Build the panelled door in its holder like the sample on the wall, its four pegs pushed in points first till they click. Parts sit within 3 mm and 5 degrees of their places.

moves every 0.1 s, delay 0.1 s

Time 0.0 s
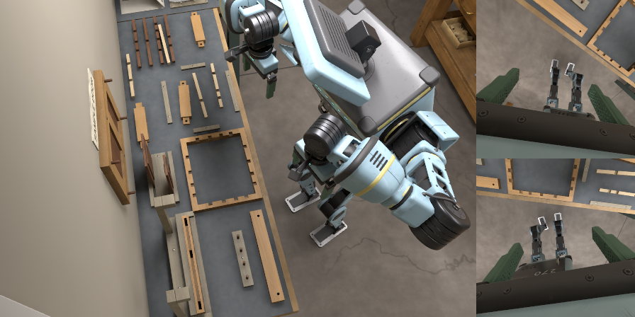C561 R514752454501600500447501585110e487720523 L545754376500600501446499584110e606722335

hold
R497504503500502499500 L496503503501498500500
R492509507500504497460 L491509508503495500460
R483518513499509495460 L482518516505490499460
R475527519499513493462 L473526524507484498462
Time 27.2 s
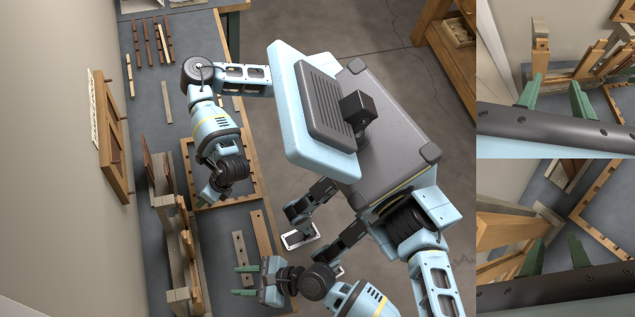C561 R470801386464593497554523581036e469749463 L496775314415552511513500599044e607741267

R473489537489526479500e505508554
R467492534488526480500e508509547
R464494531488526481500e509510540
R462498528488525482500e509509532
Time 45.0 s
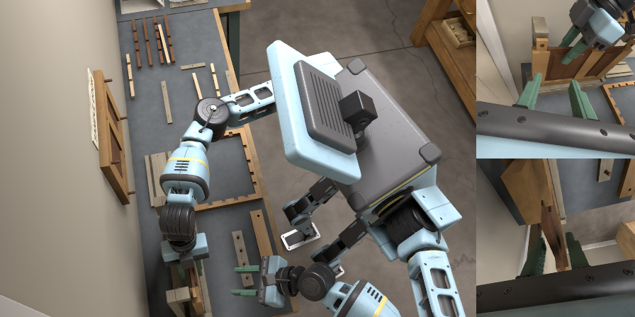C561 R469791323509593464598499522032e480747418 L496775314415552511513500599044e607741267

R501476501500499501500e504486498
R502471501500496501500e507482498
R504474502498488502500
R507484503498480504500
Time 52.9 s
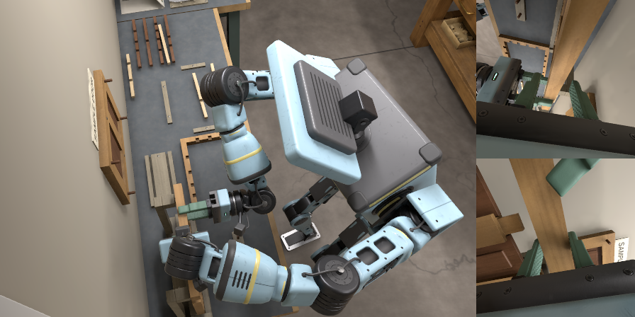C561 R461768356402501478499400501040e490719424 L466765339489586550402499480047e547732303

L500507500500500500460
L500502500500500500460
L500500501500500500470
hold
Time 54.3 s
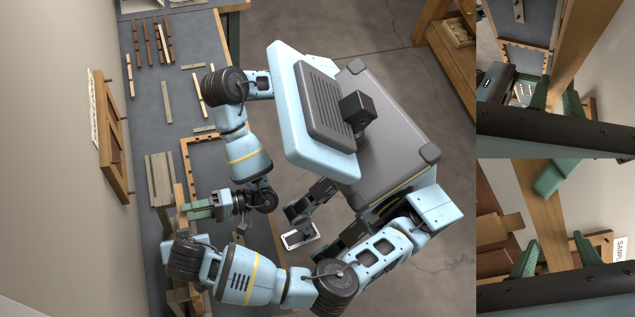C561 R464768357402501478499400501056e490719423 L466767339489586549402499480022e547733302

R518497506489504487500e497501505
R511496506483507481500e492502512
R505495505479509477500
R503494505477510475500e489502520
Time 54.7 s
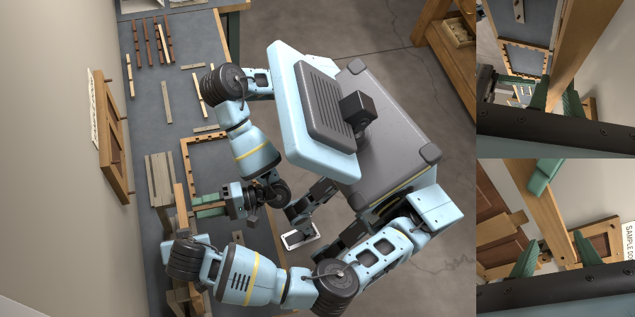C561 R471766360403519484478405522056e487720428 L466767339489586549402499480022e547733302

R502494504476510475500e493496521
R502494503476510475500e491501522
R502495502477510475500e487509521
R502496501477511474500e485514520
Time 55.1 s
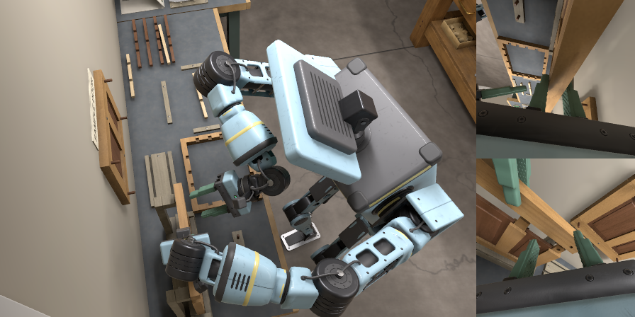C561 R473764362415550486452434557056e483721437 L466767339489586549402499480022e547733302

R502495500477511475500e487512520
R503497500479509478500
R503497499484507484500
R501498499490505490500
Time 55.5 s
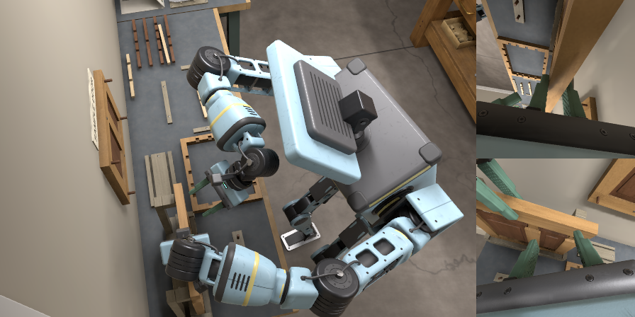C561 R474762362434572477446476581056e477726445 L466767339489586549402499480022e547733302

R500499499495502495500
hold
R500500501500500500500
hold
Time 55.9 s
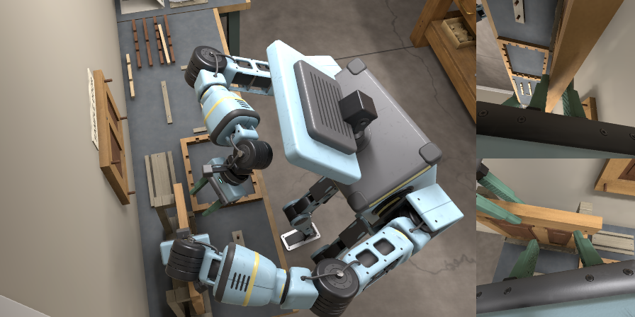C561 R474761361438575474447485584056e477727446 L466767339489586549402499480022e547733302

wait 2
L500501500
L499503500
L499505500
L499505500
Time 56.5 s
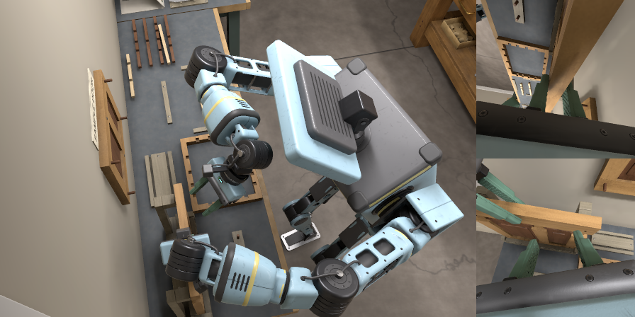C561 R474761361438575475447485584056e477727446 L465768339489586549402499480022e547733302

L499505500
L499505500501499499500
L499505500
L499505500
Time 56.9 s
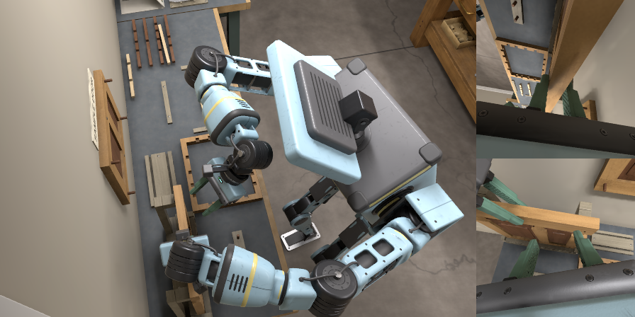C561 R474761361438575475447485584056e477727446 L465771339489586550402500479022e546735302

L500505500
L500505500
L500505500
L500506500
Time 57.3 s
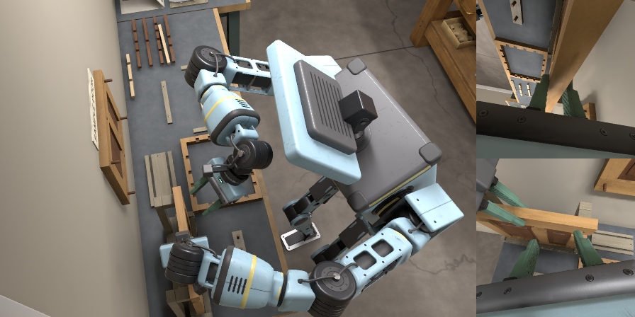C561 R474761361438574475447485584056e477727446 L465773339489586550402500479022e546736301

L500505500
L501505499
L501505499
L500505500
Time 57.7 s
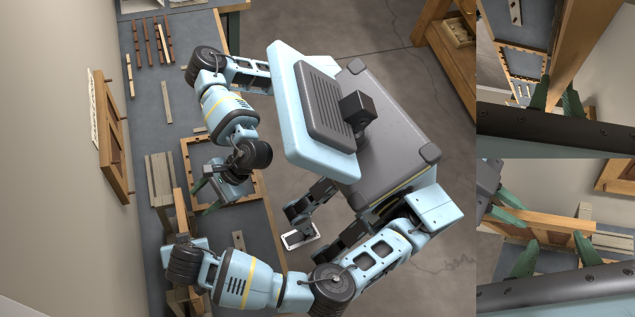C561 R474761361438575475447485584056e477727446 L465776339489586550402500479022e546737300

L500505500
L500505500e500499500
L500505500e501499500
L500505500
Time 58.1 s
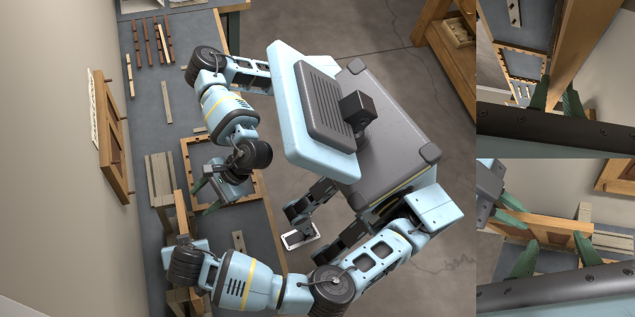C561 R474761361438574475447485584056e477727446 L465778339489586550402500479022e546737300

L501505499
hold
hold
R500501499
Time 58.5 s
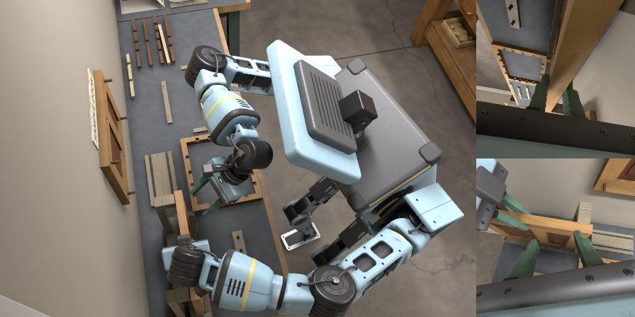C561 R474761362438574475447485584056e477727446 L465779339489586550402499479022e546737300

hold
L500500500500500500500
hold
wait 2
L500500500500500500522
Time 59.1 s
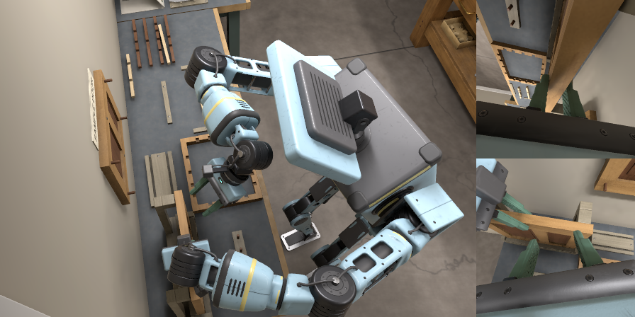C561 R474761361438575475447485584056e477728446 L465779339489586550402499479022e546737300

hold
hold
hold
hold
R500501500502496502500 L500498500
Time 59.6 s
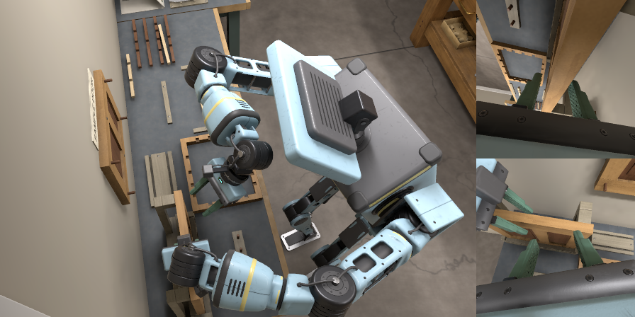C561 R474761361438574475447485584056e477727446 L465779339489586550402499479044e546737300

R501503500505490505500 L500495500
R502506499510483509500 L500488500
R503508498513477512470 L500483500
R503509497514473514500 L501481500
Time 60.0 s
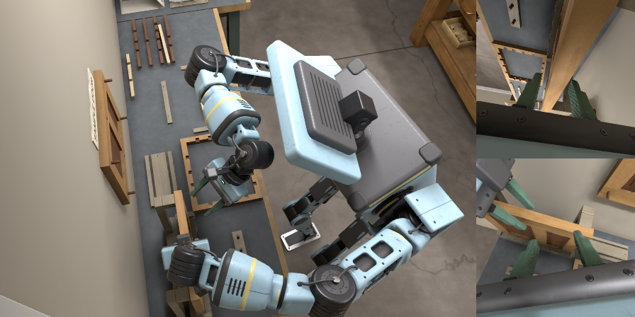C561 R475763361436571470434470570055e476728448 L465775339489586550402499479044e546735301

R504510497515472515500e499499510 L502481500
R505512497515471516500e499499511 L508484500501500500500
R506513497515471516500e498501512 L516489499502500500482
R507514496514471516500e497504512 L523497496503500500500
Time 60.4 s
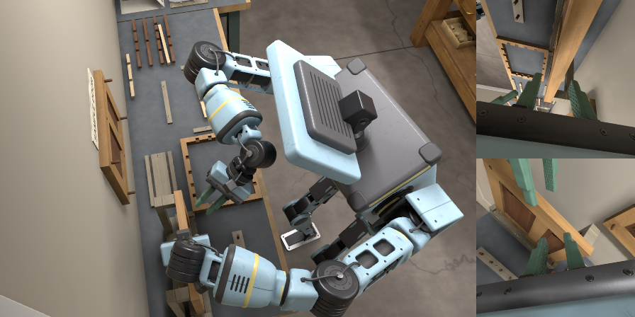C561 R476768360436564457423442528026e475728453 L467768339489585551402500479044e550732299

R508516496514471517500e497504512 L526504496503500500500
R508518496513471517500e497506511 L526512496503500499500
R509520496513471518500e496507511 L525519496502500499500
R510523497512471519500e497507509 L522524496502499499500
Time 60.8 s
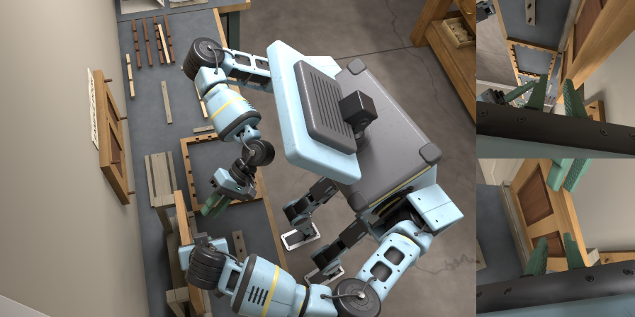C561 R480775358443558442440422482026e474731457 L478771338489583554402501479026e559734288

R512525496512471519500 L519527496502498499500
R512526496512472519500 L516528496502498499500
R513529496513472520500 L514530496501498500500
R513530496512472520500 L512530496501497501500e512511488
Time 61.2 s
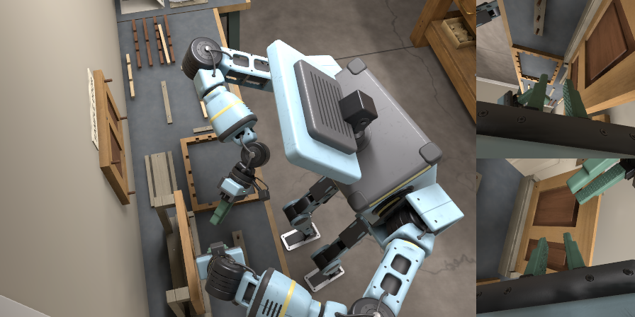C561 R485787357454554430480416449026e473734459 L486783336488582556403502476026e566739281

R513529496512472519500e500501497 L512530497502497501500e514511488
R513529497512472519500e501497495 L512530497503496501500e514513489
R513529497512472519500 L512530497503496501500
R513528497512472519500 L512530497502496502500
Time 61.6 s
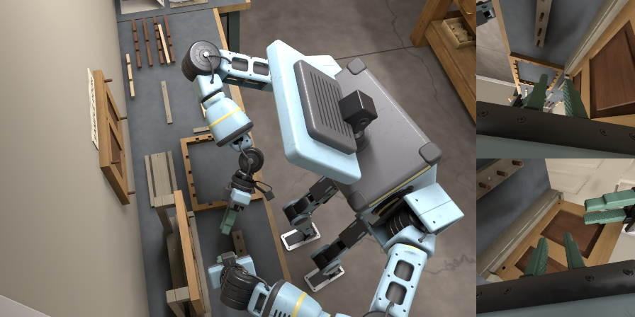C561 R491800355470556423529429437026e473734457 L491796335483580557404501470026e572745275

R512527497512472519500 L512529497502496502500
R512526498512471519500 L513529497503496502500
R511525498511471519500 L513530497503495502500
R511524498510472519500 L513529497503495502500
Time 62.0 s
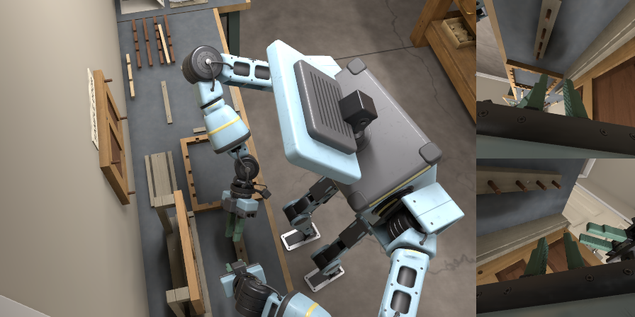C561 R497812354487563424573455449026e475730450 L497810333477577559407499464026e579752271

R510524499510473520500 L513529497502495501500e512512494
R510524499510473520500 L512529497502495501500e511510495
R509522499508475519500 L511526497502495501500
R506516499505482515500 L508519497501496500500
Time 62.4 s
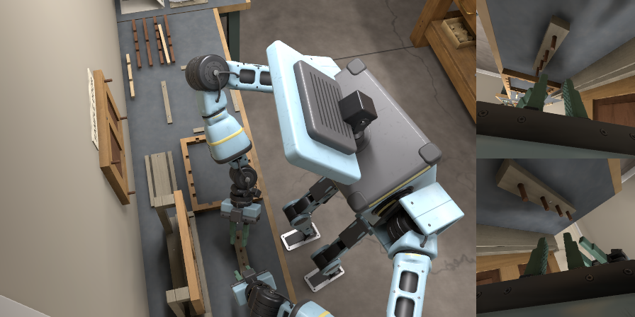C561 R501823354497571430597486482026e480726437 L502822332471575560410499457026e584757268

R504511500504489509500 L506513499
R502505500502494504500 L503506500500499500500
hold
hold
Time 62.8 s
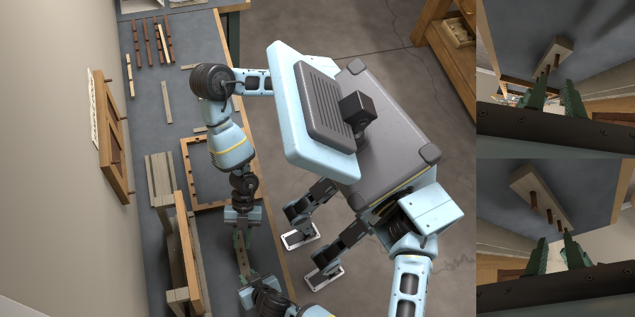C561 R503827353499574433600499497026e482725433 L505827332469574559411499454026e586758268

R500500500
R500501500 L500501500
R500505501500501501500 L500504501
R499510502 L500509502501500499500
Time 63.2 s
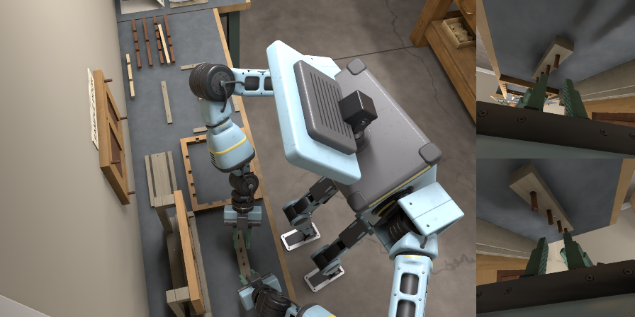C561 R502828354498574433600499496026e481726433 L505828332469574559411499454026e585759268

R499516502500501501500 L500514502
R499518501 L500516502
R500516500 L500514501
R500511500500500500474 L500510500500500500474
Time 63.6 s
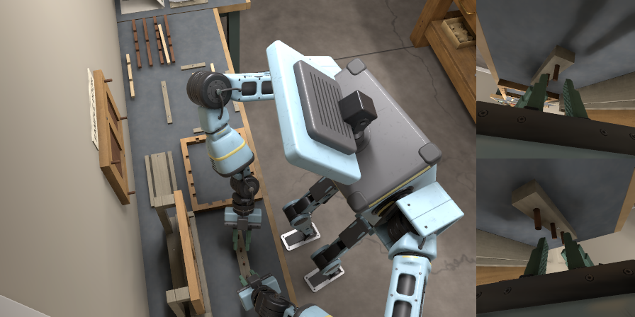C561 R502834354497574433600500495026e479732431 L505834333470574560411500454026e584762268

R500506500
hold
L500500500
R500499500
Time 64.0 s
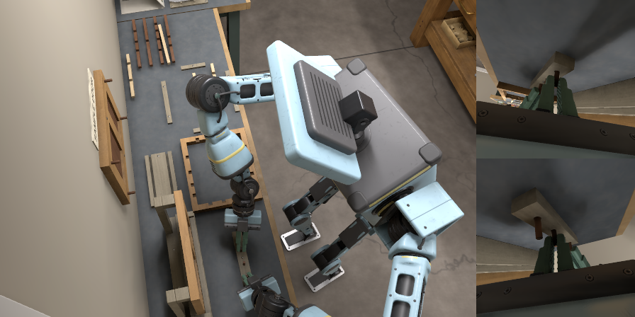C561 R502836354497574433600500495007e478734431 L505835333470574560411501454007e584763268

R500495500 L500498500
R500491500 L500494500
R500486501500502499500 L500490500
R499482501500505498500 L499487500
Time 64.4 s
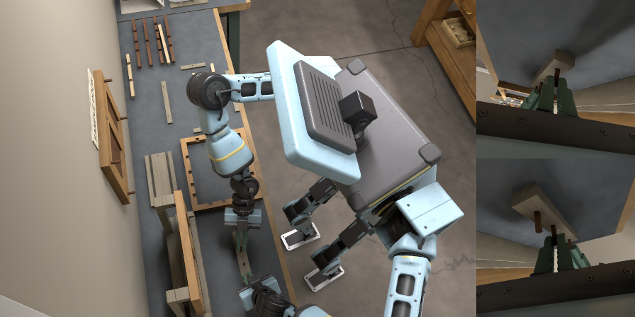C561 R502832354497574433600499494006e479730432 L505833333470574560411501454007e584762268

R496483502500512494500 L499486500499501501500
R494488503499519489500 L500487499499503502500e502491500
R493494504499526485500e492505513 L500490498497507503500
R491497505498530483500 L498492496495511505500
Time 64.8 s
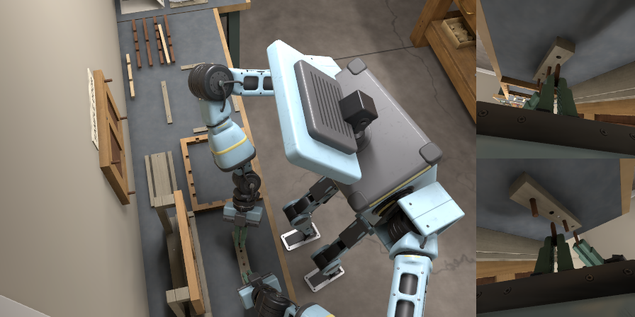C561 R500827355489575434593484467006e479727436 L505827332470575559409496459007e585758268

R491499506497531483500 L497496496494514508500
R491498505497532483500 L497497495493516510500
R491499505496532483500 L497499494491516511500
R491499506495532485500 L496499493490515512500
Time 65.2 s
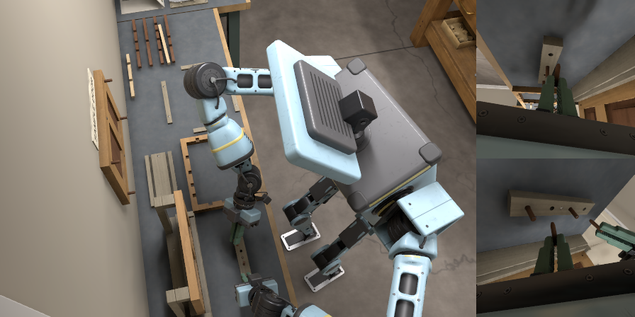C561 R496826358478576439560461430006e475734441 L503826330473578557404480482007e584759268

R491499507494532485500 L495499494489514512500
R491499506493532486500e492517507 L495498494488513512500
R490499506492532486500e494517505 L495498493487512513500
R491499506491532487500e494519504 L495499492487511513500
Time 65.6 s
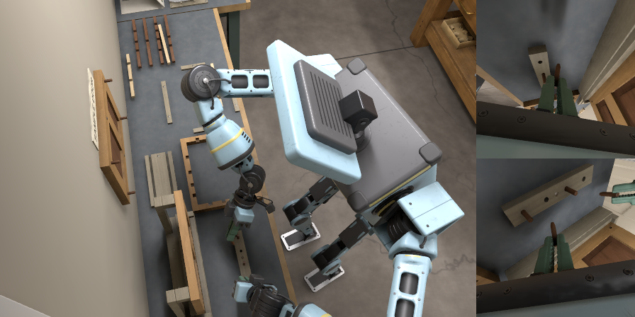C561 R492825360466576445510445417006e472742444 L501825327469582548408461507007e584757268

R491499506490532488500e494520504 L495500493486510512500
R490498506489533489500e495519502 L494499493485510511500
R490499507488533489500e496520502 L493499493485510511500e496489502
R490499507487532490500e497520501 L492499492485511511500
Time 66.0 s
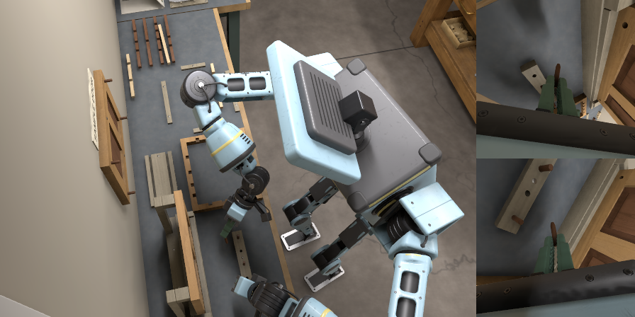C561 R488825363455576453460435435006e470751445 L498825323460585535419450531007e583754269

R490499506485531490500e497520503 L493499492484511509500
R491500506484531490500e497520503 L493500492484510509500
R491499507484531491500 L491500492484511509500
R491499507483531492500 L491500492484512508500
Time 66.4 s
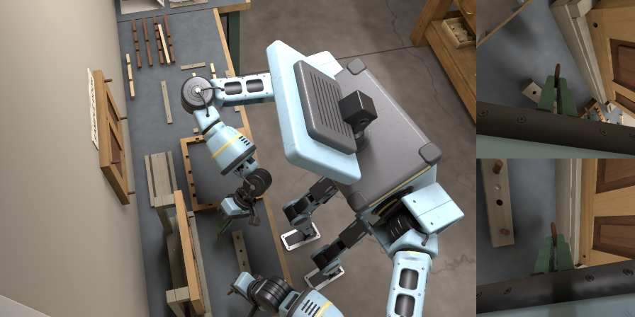C561 R483824366445573460429434477006e468759446 L495825320453586521434450556007e581750270

R491500507482530492500 L491499492484511507500
R491500507481530491500e500519504 L491499492483511507500
R491499507480530492500e500513503 L491500493483511507500
R491500506480529492500e500514503 L490500493483511508500
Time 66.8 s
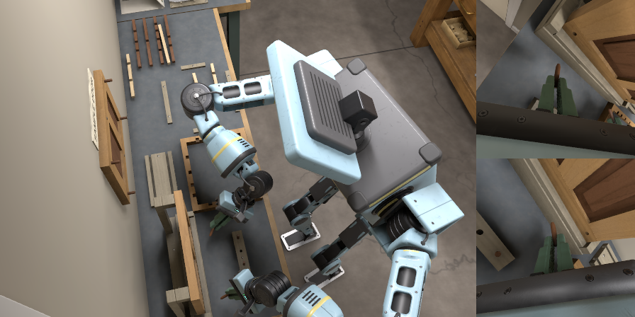C561 R479824369437571467422445531006e468768448 L491824317446584508451461578007e578748272

R492501506479528492500e501519504 L491500492483511508500
R492500506479529493500e502521503 L491500492483510507500
R492499506479529494500e503521502 L491499493483509508500
R492500507479529494500e503521502 L492500493483509508500
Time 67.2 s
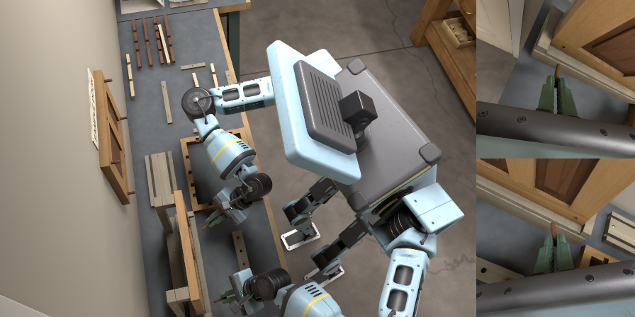C561 R476824372432569474441470575006e469776449 L487824313437578496468479592007e576749273

R493501507480528495500e503520502 L492500494484507508500
R494500506482525497500e504518500 L493499495485506508500e496510500
R495500504486519498500e504514499 L495498496488504506500e499513498
R497501503491513499500e502509499 L497499497493502504500e501512498
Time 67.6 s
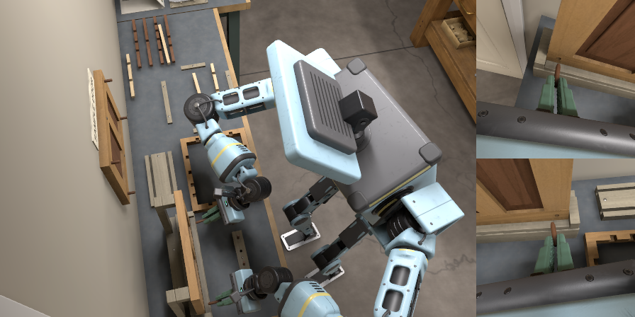C561 R473824374428568482473496596006e470784450 L484824311428568485478497597007e574753273

R498500501496507500500 L498500499497501502500
L500500500
R500500500
L500500500500500500500
hold
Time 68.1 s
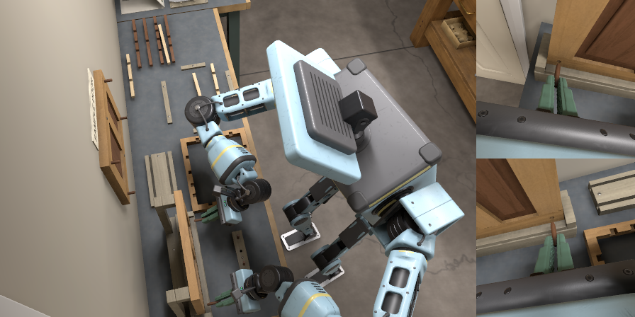C561 R472824375427567484479500598006e471785449 L483824310427567484479500598007e574754273

R499501499499500500500 L499502500
R497503499499499500500 L498503500
R495504499 L498503500
R495504499 L498503500
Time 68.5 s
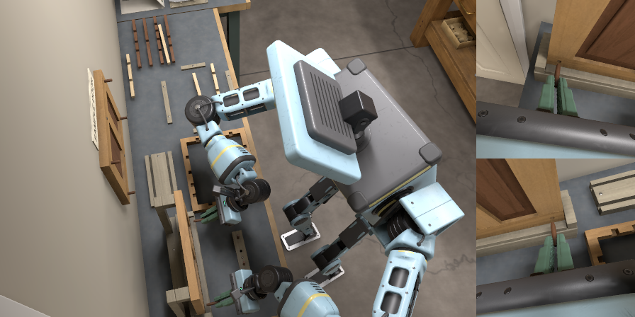C561 R471825374428567483478501598006e471786450 L483825310427567484479500598007e574755273

R496504499499500501500 L498503500500499500500
R496503499 L497502500
R495501499 L496501499
R494500499 L495500499
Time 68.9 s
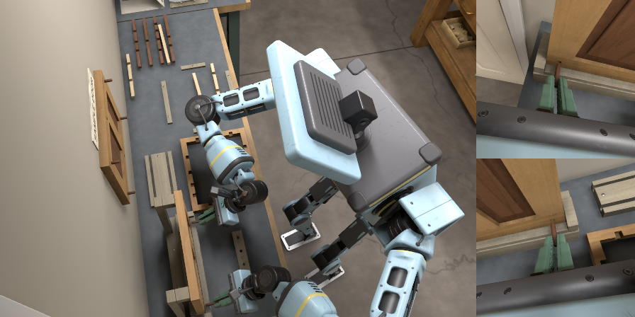C561 R469827374427566483478501598006e471786451 L481826310427567483478500597007e573755273

R494499499 L494500499
R494499499 L494500499
R495500499 L495500499
R495500498 L495500499
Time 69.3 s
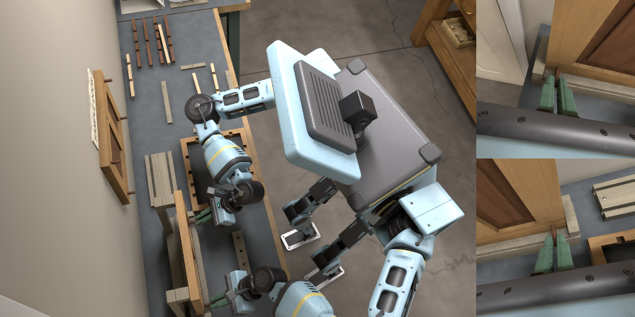C561 R467826374427566483478501598006e471786452 L479826310427567484478500597007e571755274

R495500498 L494500498
R494500499 L494500498
R494500499 L495500499
R495500498 L495500499
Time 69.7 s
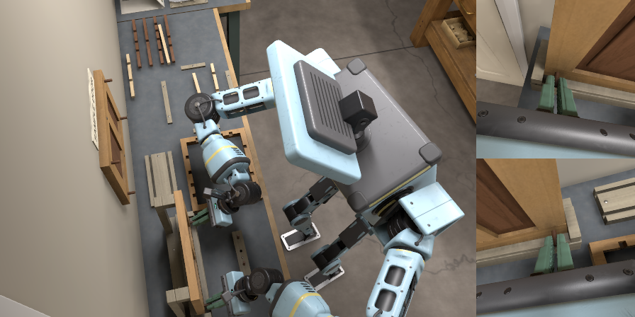C561 R464826373427566483478501598006e470785452 L477826309427567484478500597007e570755275

R495500498 L494500499
R492500498 L492500498
R490500498 L490500497
R488500497 L488500497
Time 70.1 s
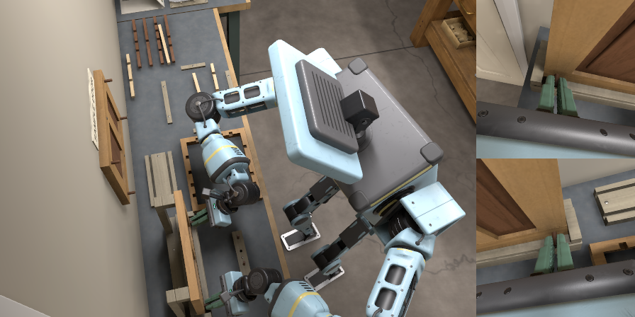C561 R464826373428567483478501597006e471785453 L476826309428567484478500597007e569755275

R485500496 L486500496
R483500496 L484500496
R483500496e498494502 L483500496
R483501496 L483500496
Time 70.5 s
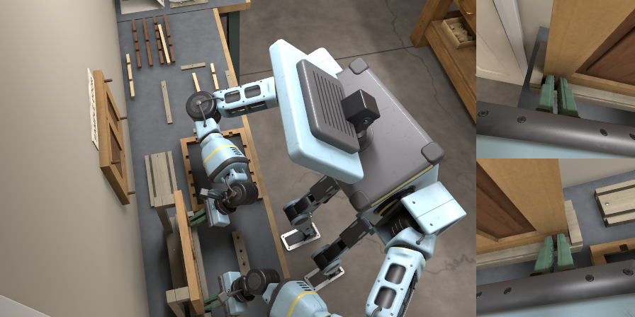C561 R463826373428568483478501598007e470784453 L475826309429568484477500597007e568755276

hold
hold
R495503499500500499500 L495504499500500499500
hold
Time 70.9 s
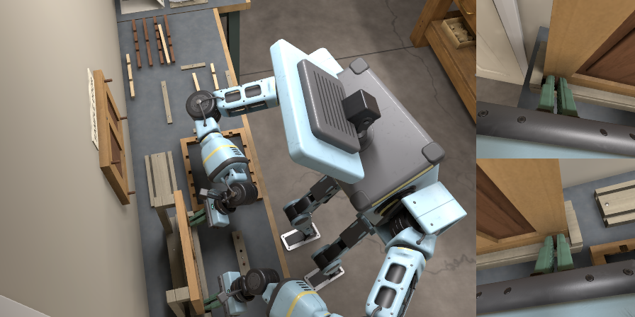C561 R463826373429568483478501598007e470784453 L475826309429569484477500597007e568755276

hold
hold
R498501500 L498501500
hold
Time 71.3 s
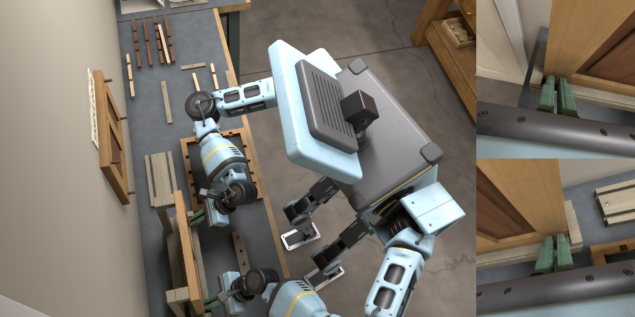C561 R463826373429568483478501598006e470784453 L475826309429569483477500597007e568755276

hold
hold
R499500500 L499500500500500500500
hold
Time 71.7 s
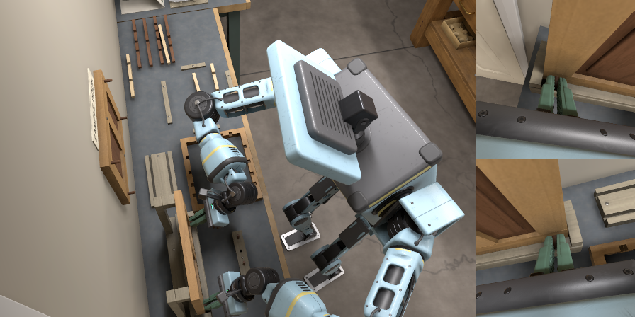C561 R463826373429568483478501598006e470784453 L475826309429569483477500597007e568755276

hold
hold
R500500500500500500517 L500500500500500500517
hold
hold
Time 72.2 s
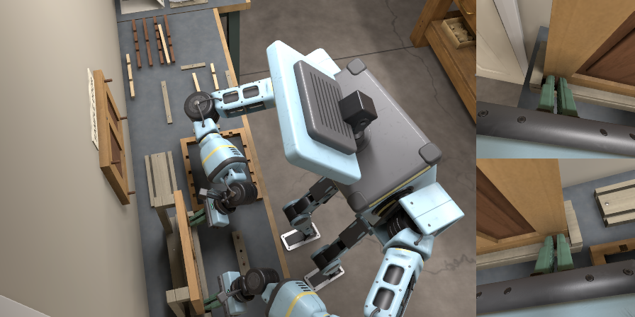C561 R463826373429568483478501598020e470784453 L475826309429569483477500597020e568754276

hold
hold
R498500499500500501500 L497500498500500501500
R496499499499500502500 L492499497499500502500
R501498500500498502500 L495498497499500502500
